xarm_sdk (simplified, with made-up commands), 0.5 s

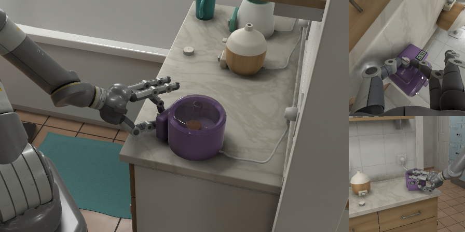R 516 289 50, 83 -24 -50, 54 22 81, 22, tips 0 -26 176, 30 103 173, 0 19 177, -30 103 173. Camera -23 -692 1014, 40 65 -65, 86 -51 2
arm.set_servo_cartesian([516.3, 289.1, 50.2, 121.5, 18.0, 84.9])
arm.set_gripper_position(122)
arm.move_thumb(0.0, -26.4, 176.2)
arm.move_index(30.3, 102.8, 173.5)
arm.move_middle(0.0, 18.8, 177.2)
arm.move_ring(-30.3, 102.8, 173.5)

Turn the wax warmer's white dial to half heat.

arm.set_servo_cartesian([507.7, 310.5, 63.7, 123.5, 18.9, 85.6])
arm.set_gripper_position(257)
arm.move_thumb(0.0, -36.5, 175.9)
arm.move_index(30.3, 121.6, 159.6)
arm.move_middle(0.0, 32.9, 177.7)
arm.move_ring(-30.3, 121.7, 159.6)
